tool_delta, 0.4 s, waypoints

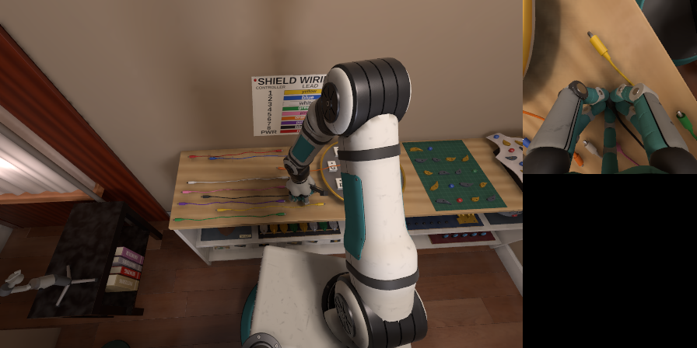R 169 847 427, 21 98 0, -98 21 0, 16, tips 0 -16 144, 14 -4 144, 10 13 145, -10 13 145, -14 -5 143. Base. Camera 864, 0 85 53, 100 0 0

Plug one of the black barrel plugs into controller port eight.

R500498493500500500497t500499501i499500499m499498499r502497498l501501499 B500500500
